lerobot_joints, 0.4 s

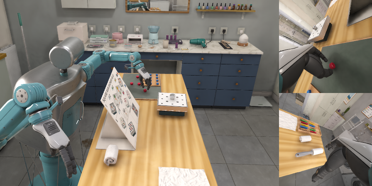R joints 145 84 -82 95 -106 105 -148, 465 -553 1072, 0 0 -100, 87 -50 0, 96, tips 15 -12 123, 21 106 124, 4 106 125. L joints 106 98 -81 112 99 -60 -20, 482 458 875, 6 9 -99, -87 50 -1, 18, tips 15 -24 124, 16 -70 125, 6 -43 74. Torso joints 134. Base. Camera 836 -1047 1588, -23 87 -44, 97 26 1
{"right_j1.pos": 144.9, "right_j2.pos": 84.2, "right_j3.pos": -81.7, "right_j4.pos": 95.2, "right_j5.pos": -106.3, "right_j6.pos": 105.1, "right_j7.pos": -148.3, "right_grip.pos": 100, "right_thumb_x.pos": 15.0, "right_thumb_y.pos": -12.0, "right_thumb_z.pos": 123.1, "right_index_x.pos": 21.2, "right_index_y.pos": 105.6, "right_index_z.pos": 124.3, "right_middle_x.pos": 4.0, "right_middle_y.pos": 106.3, "right_middle_z.pos": 125.3, "left_j1.pos": 106.2, "left_j2.pos": 98.3, "left_j3.pos": -80.9, "left_j4.pos": 111.7, "left_j5.pos": 98.9, "left_j6.pos": -59.6, "left_j7.pos": -19.6, "left_grip.pos": 18, "left_thumb_x.pos": 14.9, "left_thumb_y.pos": -24.0, "left_thumb_z.pos": 124.0, "left_index_x.pos": 15.7, "left_index_y.pos": -69.6, "left_index_z.pos": 124.9, "left_middle_x.pos": 6.1, "left_middle_y.pos": -43.4, "left_middle_z.pos": 74.1, "t1.pos": 133.9, "forward.pos": 0.0, "left.pos": 0.0, "turn_left.pos": 0.0}

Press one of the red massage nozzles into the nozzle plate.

{"right_j1.pos": 144.9, "right_j2.pos": 84.2, "right_j3.pos": -81.7, "right_j4.pos": 95.2, "right_j5.pos": -106.3, "right_j6.pos": 105.1, "right_j7.pos": -148.3, "right_grip.pos": 100, "right_thumb_x.pos": 15.0, "right_thumb_y.pos": -12.0, "right_thumb_z.pos": 123.1, "right_index_x.pos": 21.2, "right_index_y.pos": 105.6, "right_index_z.pos": 124.3, "right_middle_x.pos": 4.0, "right_middle_y.pos": 106.3, "right_middle_z.pos": 125.3, "left_j1.pos": 103.8, "left_j2.pos": 102.1, "left_j3.pos": -80.5, "left_j4.pos": 125.8, "left_j5.pos": 76.3, "left_j6.pos": -54.6, "left_j7.pos": -8.7, "left_grip.pos": 18, "left_thumb_x.pos": 15.2, "left_thumb_y.pos": -24.2, "left_thumb_z.pos": 124.0, "left_index_x.pos": 15.6, "left_index_y.pos": -68.7, "left_index_z.pos": 124.8, "left_middle_x.pos": 6.0, "left_middle_y.pos": -43.6, "left_middle_z.pos": 74.3, "t1.pos": 133.9, "forward.pos": 0.0, "left.pos": 0.0, "turn_left.pos": 0.0}
